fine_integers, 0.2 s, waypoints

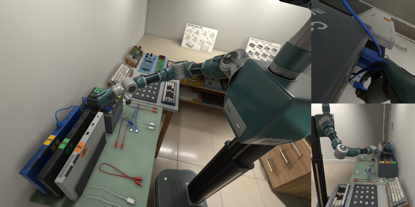R 675 -204 186, 95 -15 -28, 15 99 -1, 3, tips 16 33 124, 16 58 125, 7 45 63, -10 43 56, -22 41 51. Base. Camera 440 329 716, -14 -72 -68, -99 4 16
67542,-20355,18601,1292,18558,-1153,324,1614,3319,12419,1584,5831,12527,689,4454,6297,-995,4327,5583,-2159,4144,5089,0,0,0

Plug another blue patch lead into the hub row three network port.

67500,-20306,18069,1295,18504,-1182,0,1762,4820,11968,1833,4333,11970,686,4458,6292,-1007,4355,5558,-2119,4143,5092,-12,-15,2
